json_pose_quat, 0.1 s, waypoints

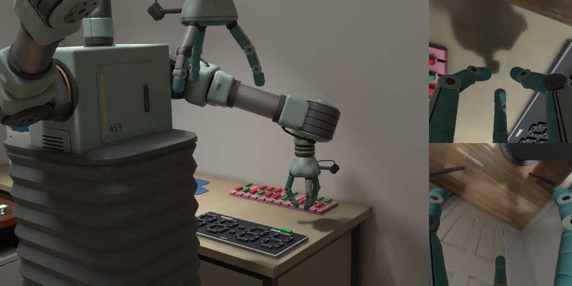R 381 -64 507, 0 0 -100, 0 100 0, 142, tips 0 -82 147, 71 41 147, -71 41 147. L 200 600 67, 0 -1 -100, 69 -72 1, 31, tips 0 24 147, 20 -12 147, -20 -12 146. Base. Camera 948 -781 590, -60 77 -21, 79 61 -3
{"right": {"position": [0.381, -0.064, 0.507], "rotation": [0.001, 0.000, -1.000, 0.001], "gripper": 0.142, "thumb": [0.000, -0.082, 0.147], "index": [0.071, 0.041, 0.147], "middle": [-0.071, 0.041, 0.147]}, "left": {"position": [0.200, 0.600, 0.067], "rotation": [0.004, 0.928, 0.373, -0.002], "gripper": 0.031, "thumb": [0.000, 0.024, 0.147], "index": [0.020, -0.012, 0.147], "middle": [-0.020, -0.012, 0.146]}, "base": [0.000, 0.000, 0.000]}

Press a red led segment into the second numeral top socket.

{"right": {"position": [0.382, -0.064, 0.507]}, "left": {"position": [0.183, 0.720, 0.062], "rotation": [0.000, 0.747, 0.665, 0.001], "gripper": 0.030}, "base": [-0.001, 0.000, 0.000]}
